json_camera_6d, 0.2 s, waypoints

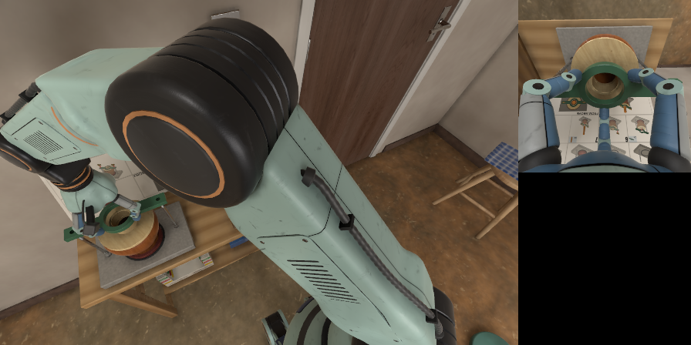R -329 98 562, 0 58 82, -100 -7 4, 75, tips 0 -45 146, 39 23 146, -41 23 146. Base. Camera 706, 0 -58 -82
{"arm": {"position": [-0.329, 0.098, 0.562], "rotation": [-0.081, 0.815, -0.574, -0.997, -0.068, 0.044], "gripper": 0.075, "thumb": [0.000, -0.045, 0.146], "index": [0.039, 0.023, 0.146], "middle": [-0.041, 0.023, 0.146]}, "base": [0.000, 0.000, 0.000]}

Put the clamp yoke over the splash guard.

{"arm": {"position": [-0.329, 0.099, 0.563], "rotation": [-0.082, 0.814, -0.575, -0.997, -0.068, 0.046], "gripper": 0.060, "thumb": [0.000, -0.031, 0.143], "index": [0.021, 0.012, 0.142], "middle": [-0.021, 0.012, 0.142]}, "base": [0.000, 0.000, 0.000]}
